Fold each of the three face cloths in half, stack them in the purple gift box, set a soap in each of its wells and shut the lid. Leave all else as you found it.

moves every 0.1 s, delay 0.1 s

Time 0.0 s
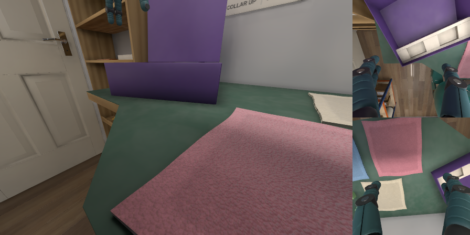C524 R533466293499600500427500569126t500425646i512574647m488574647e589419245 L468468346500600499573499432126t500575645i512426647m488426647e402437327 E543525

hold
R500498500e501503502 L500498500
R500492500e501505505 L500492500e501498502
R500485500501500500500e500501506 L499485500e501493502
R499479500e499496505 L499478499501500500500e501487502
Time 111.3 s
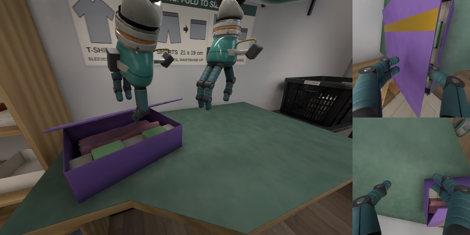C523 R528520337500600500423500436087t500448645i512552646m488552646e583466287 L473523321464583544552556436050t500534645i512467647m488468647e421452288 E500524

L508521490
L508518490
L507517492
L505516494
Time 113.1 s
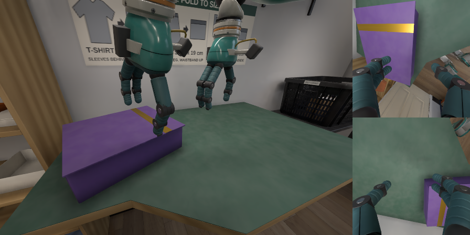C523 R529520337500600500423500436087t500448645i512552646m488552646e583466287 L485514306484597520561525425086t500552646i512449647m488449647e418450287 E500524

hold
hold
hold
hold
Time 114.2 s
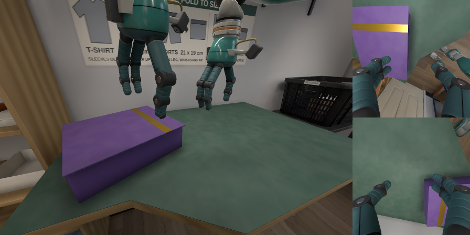C523 R529520337500600500423500436087t500448645i512552646m488552646e583466287 L485510306488598514562518424086t500552646i512449647m488449647e417450287 E500524

hold
hold
hold
hold
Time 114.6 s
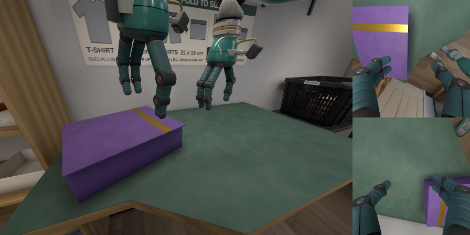C523 R529520337500600500423500436087t500448645i512552646m488552646e583466287 L485510306488598514562518424086t500552646i512449647m488449647e417450287 E500524

hold
hold
hold
hold
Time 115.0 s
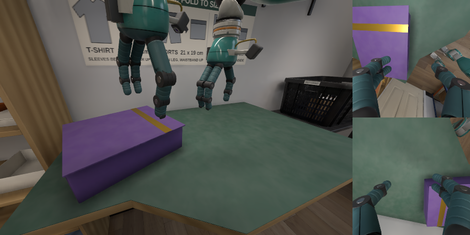C523 R529520337500600500423500436087t500448645i512552646m488552646e583466287 L485510306488598514562518424086t500552646i512449647m488449647e417450287 E500524

done
